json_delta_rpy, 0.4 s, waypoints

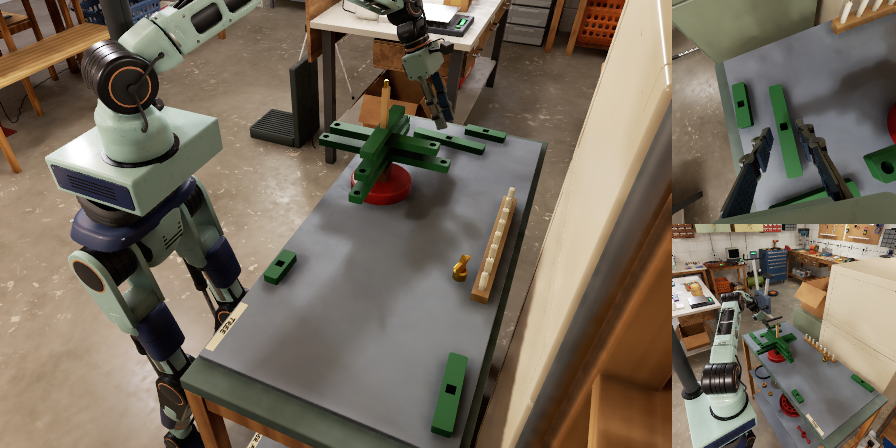R 506 552 87, 47 -5 -88, -10 -100 1, 42. Base. Camera 745 -622 707, -32 70 -64, 91 41 -1

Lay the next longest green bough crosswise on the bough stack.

{"arm": {"position": {"x": 16.8, "y": 0.1, "z": -43.4}, "rotation": {"roll": 0.2, "pitch": -0.2, "yaw": -0.5}}, "base": {"forward": 0.0, "left": -0.1, "turn_left": 0.0}}
